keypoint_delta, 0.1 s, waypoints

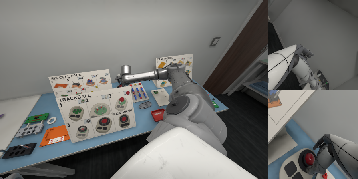R -129 567 667, 0 100 0, -53 0 85, 43, tips 12 10 134, 17 91 135, 7 47 80, -11 43 71. L -579 125 -99, -94 9 33, 34 0 94, 104, tips 9 10 133, 25 -112 135, 6 -113 135, -11 -113 131. Base. Head -46 43. Camera 638, 0 69 72, 100 0 0

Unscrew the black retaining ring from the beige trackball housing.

R502518500503501497498500504t500500500i500501500m500500500r500500500 L500500501501499499501500499t500500500 E501500
